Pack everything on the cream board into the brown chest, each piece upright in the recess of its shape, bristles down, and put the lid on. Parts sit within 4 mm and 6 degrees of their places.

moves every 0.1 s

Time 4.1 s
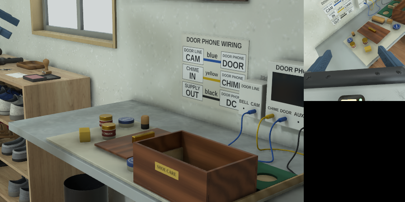C514 R402529608585550516505523403110e335451521

hold
B504500500
B513500500
B524500500
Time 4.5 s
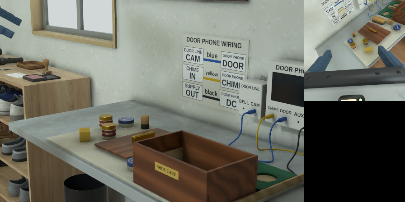C514 R404528609585550516505523403110e337451522

B534500500
B542500500
B545500500
B544500500
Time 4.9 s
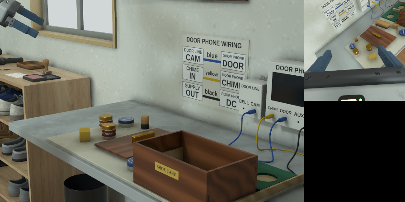C514 R421529615585550516505523403110e352451527

B539500500
B530500500
B518500500
hold
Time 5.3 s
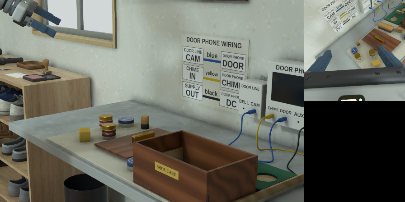C514 R432529619585550516505523403110e364451532

hold
hold
hold
hold
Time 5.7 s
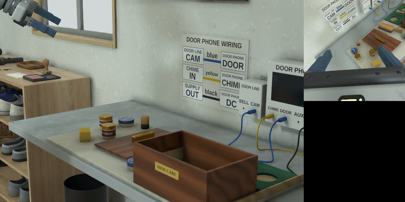C514 R431529619585550516505523403110e364451532

hold
hold
hold
R507511503500501501460
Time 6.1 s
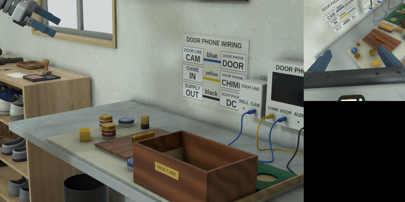C514 R431529619585550516505523403110e364451532

R514523506499502504460
R520534510497503509460
R521537510497505513460
R519536508497506516467
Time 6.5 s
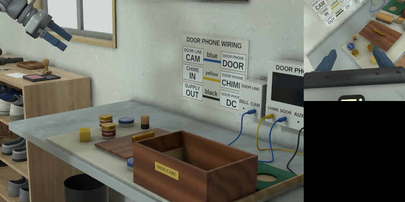C514 R440543623578562509496519402081e367449547

R517534508497506517500
R516532508497506517500
R516532508498506517500
R516532509499506517500
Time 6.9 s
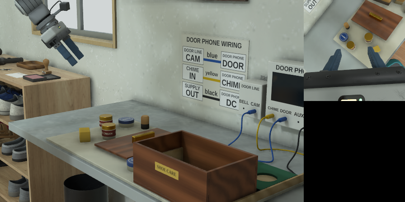C514 R447557626560580500483513402062e374449563

R516532509499506518500
R515532509499505518500
R515531509500505518500
R515531509501505518500
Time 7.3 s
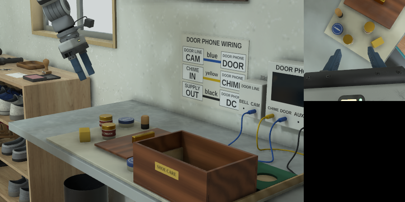C514 R454571629537593496473507404062e387453576

R515531509502505518500
R515532510502505517500
R515532510503504517500
R516536511503504516500
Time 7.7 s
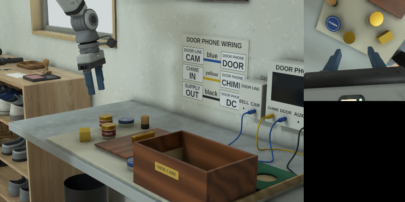C514 R460585633512599497465502406062e402461587

R518539511503503514500
R514536509502502509500
R509527505502501504500
R504514502
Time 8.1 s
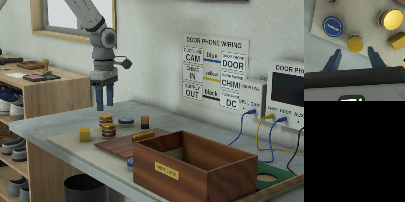C514 R465598636500600500463500407062e416471595

hold
R500500500500500500500
hold
R500501500
R500506499
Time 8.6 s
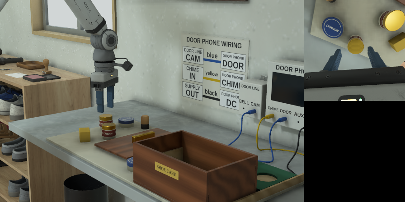C514 R466599637500600500463500407062e417472595

R500512497
R500517497
R500519498500500500491
R500517499
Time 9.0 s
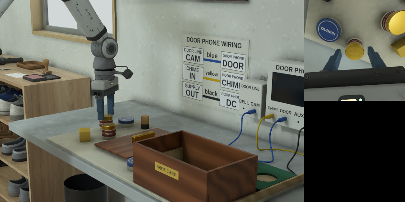C514 R466606636500600500463500407062e420475597

R499513499
R500507500
R500502500
hold
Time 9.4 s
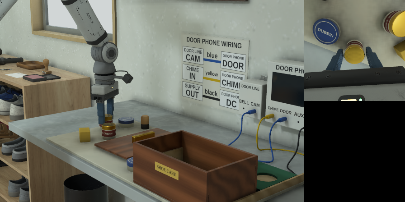C514 R466609636500600500463500407053e422477599

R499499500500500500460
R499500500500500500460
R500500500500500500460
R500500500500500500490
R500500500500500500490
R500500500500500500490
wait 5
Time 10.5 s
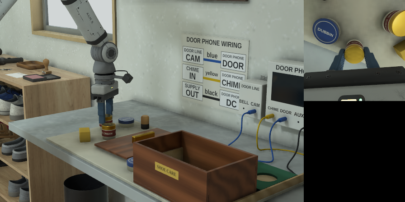C514 R466609636500600500463500407043e421477599

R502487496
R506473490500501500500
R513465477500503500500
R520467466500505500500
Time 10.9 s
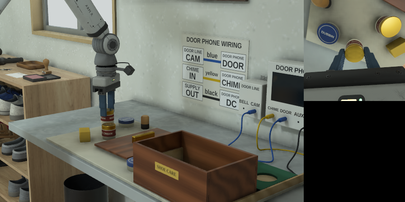C514 R468600631501600500461500408044e419472593

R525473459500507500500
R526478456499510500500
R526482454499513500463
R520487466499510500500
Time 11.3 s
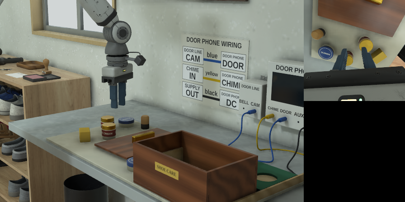C514 R479590613500600500448500414033e419467581

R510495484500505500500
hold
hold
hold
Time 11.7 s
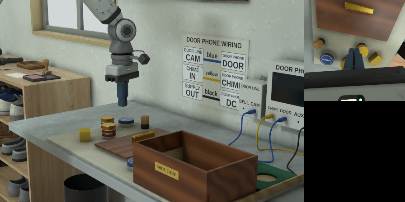C514 R481589609500600500445500417000e420467579

R495504508500501500540
R488508517500503500540
R482512526500507500540
R479514531500510500540
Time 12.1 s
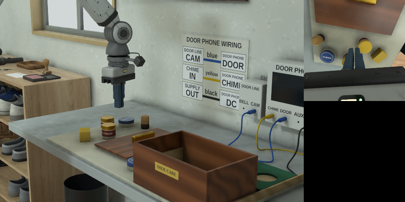C514 R477592615500600500441500420007e419467582

R478515533500511500540
R479515532500510500540
R483512526500506500537
R489508518500503500500
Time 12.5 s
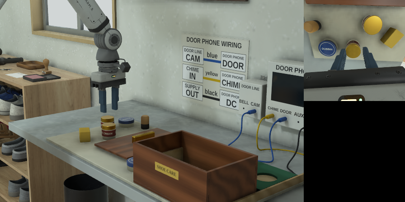C514 R469598628500600500430500428043e418470591

R494503509
R498501503
hold
hold
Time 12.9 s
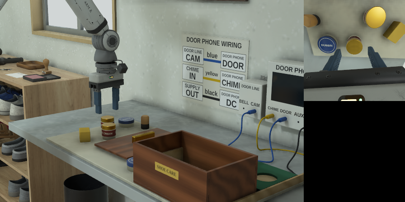C514 R467599630500600500430500429062e418471592

R500507499
R500514499
R501519500
R501518500501500499491
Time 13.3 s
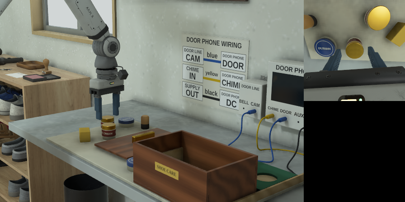C514 R468605630500600500430500429062e420473594

R500516500
R500512500
R500507500
hold
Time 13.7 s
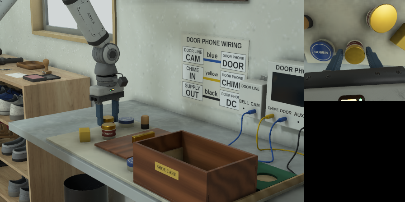C514 R468609630501600501430501429053e423476596

hold
R499499500500500500460
R500500500499500500460
R500500500500500500460
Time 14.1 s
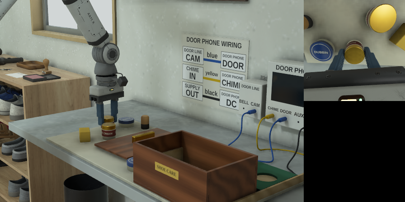C514 R468609630501600500430501429043e423476596

R500500500500500500460
R500500500500500500490
R500500500500500500490
R500500500500500500490
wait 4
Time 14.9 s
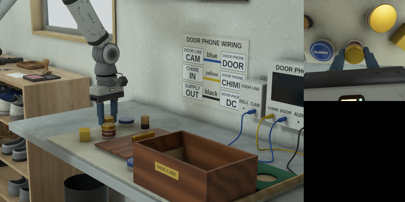C514 R468609630501600500430501429043e423476596

R501486498
R504472494
R509462484500501500500
R515461473500503500500
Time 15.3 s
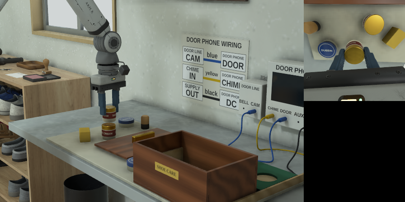C514 R470597626501600500429501430043e419471591

R521465465500505500500
R524472460500507500500
R526479457500509500500
R527483456500511500500
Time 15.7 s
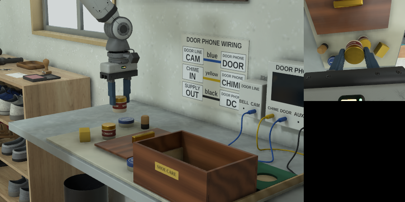C514 R480586608501600501422501438043e418465579

R528486455500511500500
R528488454499511500500
R528490453499511500500
R528492454500511500500
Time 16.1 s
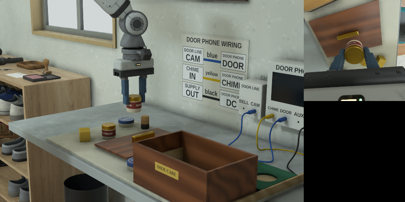C514 R492582589501600500412501452043e421465570

R528493453500511500500
R529494453499512500500
R529495453499512500500
R528496454500511500500
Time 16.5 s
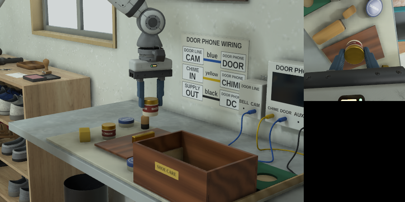C514 R504579569500600500406500467043e426467561

R528497453500511499500
R529497453499511499500
R529497453499511500500
R528497453500511500500
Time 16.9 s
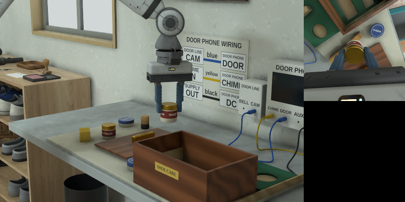C514 R515578549500600500401500483043e434472553

R528498453500512500500
R528498453500512500500
R529499453499511500500
R529499453499511499500
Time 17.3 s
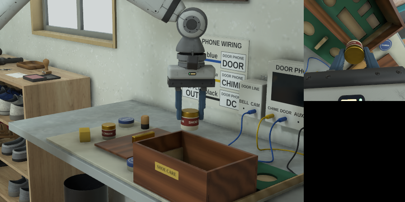C514 R527578529500600500400500500043e442481543

R528499453500510499500
R528499453500508499500
R529501453500506500500
R528504455500504500500
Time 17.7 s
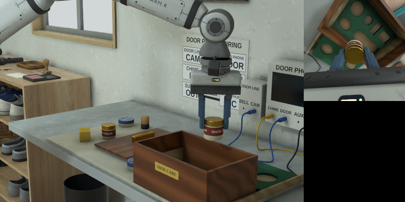C514 R539578509500600500401500511043e450494533

R522507464
R515507474499501499500
R508504487
R503501496
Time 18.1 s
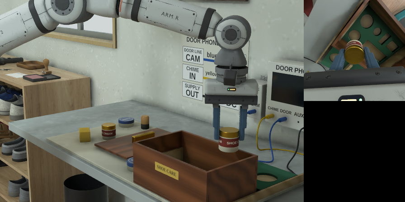C514 R544581499500600500401500512043e456507527

hold
hold
hold
R500507500
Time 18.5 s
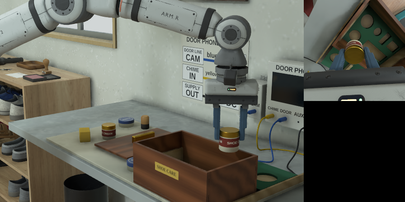C514 R544581499501600499401501512043e456507527

R499516499
R499526498
R499531497
R498534498
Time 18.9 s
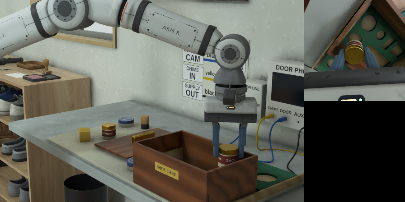C514 R544592499500600499401501512043e457510526

R499532499
R499528500
R500523500
R500516500
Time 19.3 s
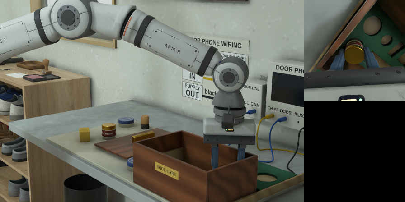C514 R544604498500600499401500512043e459515526

R500511500
R500508500
R499507500
R499504500
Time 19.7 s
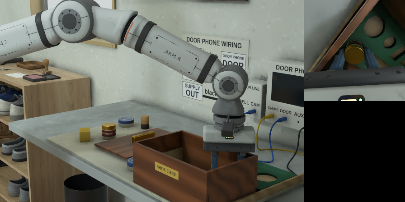C514 R544607498501600499401501512043e460517525

hold
R500500500
hold
R500500500500500500510
R500500500500500500504
hold
